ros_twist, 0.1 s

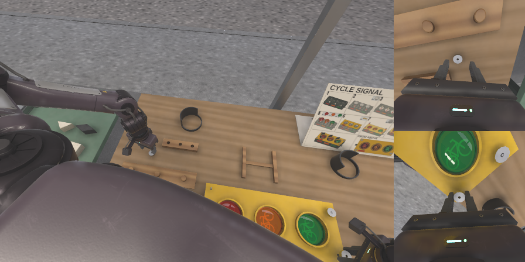R 279 -371 127, 0 1 -100, 93 -37 0, 26. L 312 381 59, 0 0 -100, -7 100 0, 50. Base. Camera 115 32 744, 47 25 -85, 47 -88 0

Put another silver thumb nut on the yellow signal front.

right_twist: {linear: {x: -0.002, y: 0.000, z: -0.020}, angular: {x: 0.00, y: 0.00, z: 0.00}}
right_gripper: {position: 0.018}
left_twist: {linear: {x: 0.000, y: 0.000, z: 0.000}, angular: {x: 0.00, y: 0.00, z: 0.00}}
left_gripper: {position: 0.050}
cmd_vel: {linear: {x: 0.000, y: 0.000}, angular: {z: 0.00}}
